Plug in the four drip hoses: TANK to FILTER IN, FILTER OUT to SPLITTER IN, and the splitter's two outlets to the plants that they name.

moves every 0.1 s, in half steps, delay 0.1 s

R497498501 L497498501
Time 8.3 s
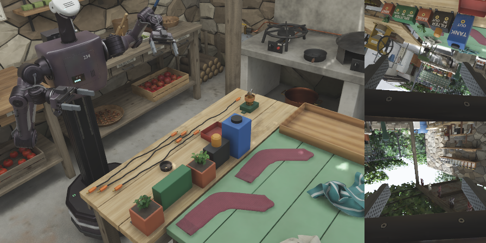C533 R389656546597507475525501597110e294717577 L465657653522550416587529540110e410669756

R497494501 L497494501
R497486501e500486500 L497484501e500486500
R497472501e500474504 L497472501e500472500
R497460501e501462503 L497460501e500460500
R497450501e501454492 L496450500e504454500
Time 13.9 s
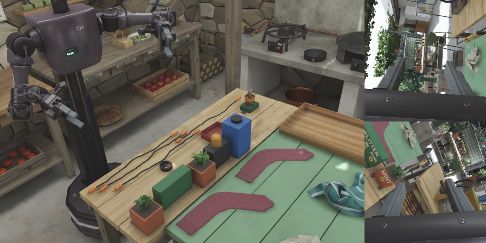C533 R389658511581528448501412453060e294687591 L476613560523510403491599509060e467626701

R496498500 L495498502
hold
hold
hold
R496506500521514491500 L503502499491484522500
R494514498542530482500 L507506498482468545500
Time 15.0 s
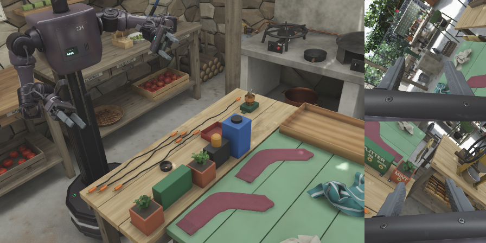C533 R388663510569540439467443425060e305690597 L478616559548510413449584481060e468632692

R491522501549538480500 L507520503481464553500
R489534506547534484500 L509542510485466554500
R487546510542530491500 L508570518489468554500
R487558516535526499500 L511598528498472549500
R486568520528520507500 L509616536507478543500
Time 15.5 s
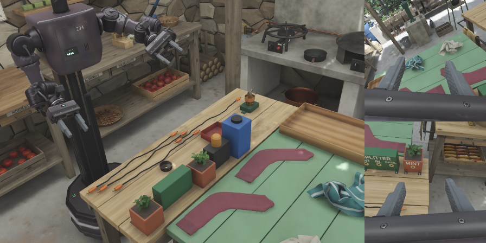C533 R386672510556558440435486425060e320690604 L481626561565528430426545449060e463647676

R485570522524514510500 L505624541510482540500e448578486
R486568525522514511500 L498624542511484539500e445570491
R487562527520512510500 L488620547511486537500e425578483
R487554527518510509500 L473616552512486535500e392592475
R488546530518510509500 L461610556515486532500e367592478
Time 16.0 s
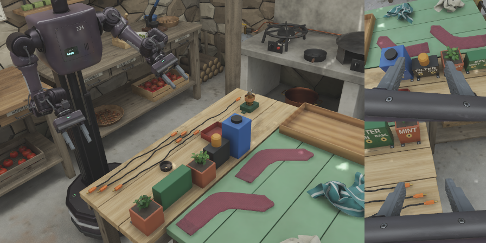C533 R383691517541575448424497435060e311691605 L482660572560558444423520439060e446670672

R488542530515510510500 L453608559516488530500e371570488
R488542530516510508500 L450606562516488530500e391548498
R488540530516510508500 L452604563516486530500e406532504
R491538533515510510500 L452604561516486530500e416522510
R490540531515510510500 L453600559515488527500e428516514
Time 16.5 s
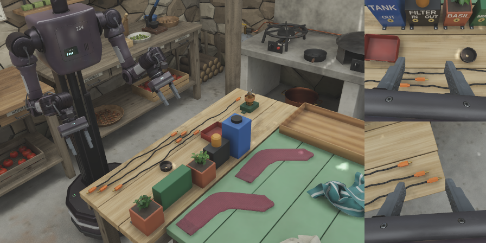C533 R380703524530585458418500442060e307691607 L471691588544581461428507431060e412688670

R492534525514508508500 L461582549512490524500
R495522519510504506500 L471562536508492518500
R497510512506502502500 L484532519505496509500
L494508509
hold
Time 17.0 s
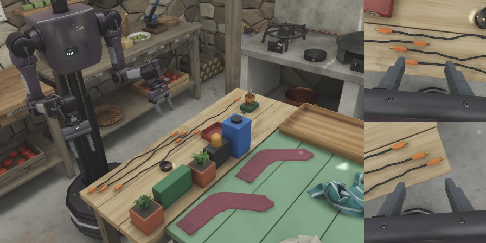C533 R378711530522591465415500447060e307691608 L462711600531591472433500426060e399691674

hold
hold
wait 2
L502498501
hold
L499498502
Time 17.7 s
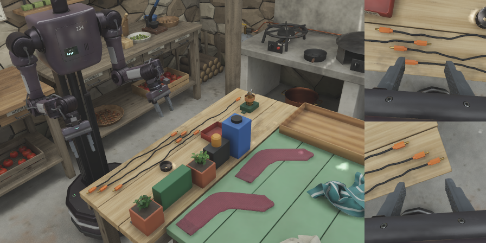C533 R378711530522591466415500447060e307691608 L462711600531591473433501426060e399691674

hold
hold
B501502500
B502508502
B505518504
B508527506
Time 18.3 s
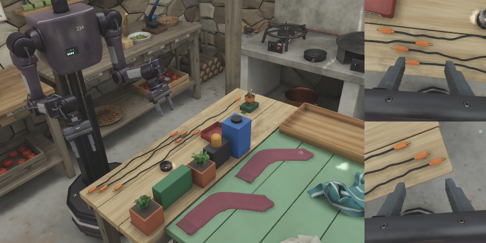C533 R380711531522591466415501447060e308691609 L463711601531591473433501426060e400691675

L508502507499500502500 B510536507
B512544509
R500498504 B513550510
B515554511
B516559512
